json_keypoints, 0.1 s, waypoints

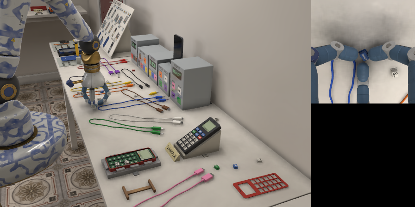R 360 164 4, 0 0 -100, 34 94 -1, 17, tips 0 -17 132, 14 8 132, -15 8 133. Base. Camera 188 -949 567, 32 83 -45, 93 -36 0
{"arm": {"points": [360.1, 164.2, 124.3, 353.7, 145.9, 4.4, 366.2, 181.2, 4.2], "thumb": [0.0, -16.6, 132.4], "index": [14.3, 8.3, 132.5], "middle": [-14.9, 8.3, 132.8]}, "base": [0.0, 0.0, 0.000]}

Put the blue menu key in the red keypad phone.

{"arm": {"points": [359.7, 163.7, 124.3, 356.2, 153.7, 4.4, 362.9, 172.6, 4.3], "thumb": [0.0, -8.8, 130.9], "index": [6.8, 4.2, 130.1], "middle": [-6.6, 3.3, 130.4]}}
